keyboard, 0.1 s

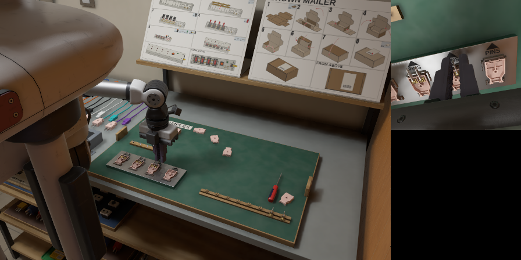R -113 646 857, 0 100 0, 90 0 -43, 10. Base. Camera 1505, 0 54 84, 100 0 0

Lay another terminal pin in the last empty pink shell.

> d10 r3 s6 z10
